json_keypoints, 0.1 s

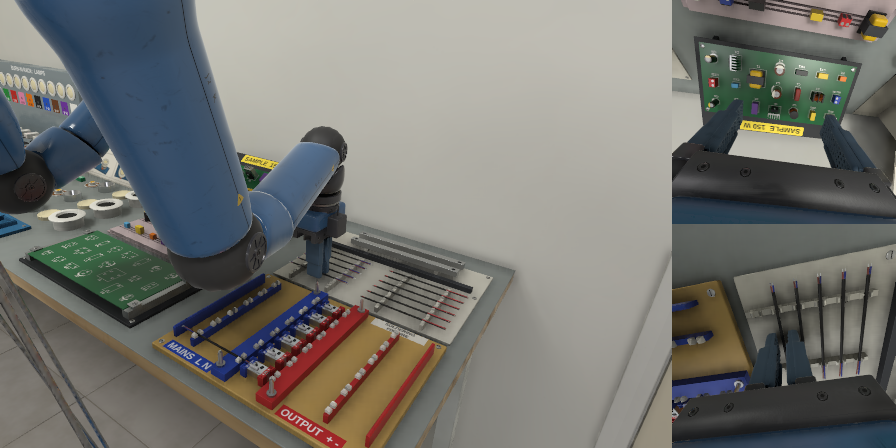R 512 -85 825, 0 0 -100, 100 5 0, 12. L 551 239 985, 50 3 -87, -1 100 3, 94. Base. Camera -61 -505 1223, 76 51 -40, 58 -82 5
{"right": {"points": [512.3, -85.7, 945.5, 495.8, -86.2, 825.5, 528.2, -84.7, 825.4]}, "left": {"points": [491.0, 235.9, 1089.4, 550.4, 296.2, 987.0, 551.5, 182.2, 984.0]}, "base": [0.0, 0.0, 0.000]}

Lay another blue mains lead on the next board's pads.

{"right": {"points": [512.3, -85.7, 945.8, 502.0, -85.8, 825.9, 522.3, -84.9, 825.8]}, "left": {"points": [490.8, 236.1, 1089.6, 550.2, 296.4, 987.2, 551.3, 182.4, 984.2]}, "base": [-0.1, 0.0, 0.000]}
